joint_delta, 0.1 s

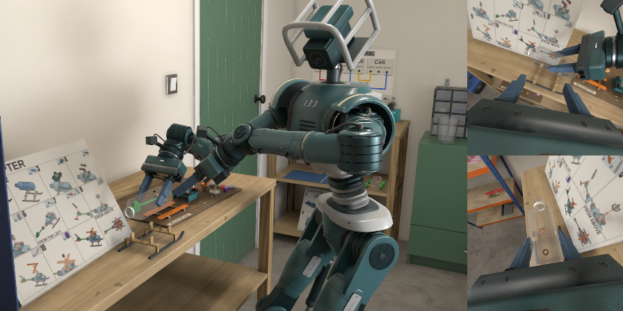R joints 57 10 -53 87 -135 69 9, 572 77 988, 47 53 -70, 75 -66 1, 51. L joints 98 63 -100 128 -126 46 52, 492 156 1044, 67 -39 -63, -49 -87 1, 74. Torso joints 408. Base. Camera 693 1364 1423, -25 -94 -24, -97 26 2

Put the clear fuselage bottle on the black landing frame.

R472502486486485463490498 L500501500500500499500500 B500500500
